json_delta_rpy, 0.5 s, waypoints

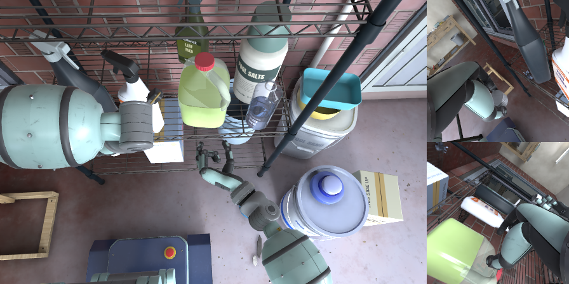R 518 -264 150, 100 2 -5, -2 100 0, 31, tips 15 15 124, 15 78 125, 6 44 74, -10 40 66. L 488 -35 237, 1 0 -100, -28 -96 0, 13, tips 15 -29 124, 14 -71 125, 6 -45 63, -10 -42 56. Camera 261 -227 793, 38 -6 -92, -6 -100 4

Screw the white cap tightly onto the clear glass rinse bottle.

{"right": {"position": {"x": 42.5, "y": -111.5, "z": -26.1}, "rotation": {"roll": 0.2, "pitch": -1.6, "yaw": -4.5}, "thumb": {"thumb_x": 0.0, "thumb_y": 0.1, "thumb_z": 0.0}, "index": {"index_x": 0.0, "index_y": -0.1, "index_z": 0.0}, "middle": {"middle_x": 0.0, "middle_y": 0.1, "middle_z": 0.0}, "ring": {"ring_x": 0.0, "ring_y": 0.0, "ring_z": 0.5}}, "left": {"position": {"x": -0.7, "y": -0.2, "z": 4.0}, "rotation": {"roll": 0.1, "pitch": 0.0, "yaw": 17.2}, "grip": 0.00, "thumb": {"thumb_x": 2.0, "thumb_y": -20.9, "thumb_z": -7.0}, "index": {"index_x": 3.1, "index_y": 20.6, "index_z": -5.7}, "middle": {"middle_x": 0.0, "middle_y": 0.0, "middle_z": -0.1}, "ring": {"ring_x": 0.0, "ring_y": 0.0, "ring_z": -0.1}}}
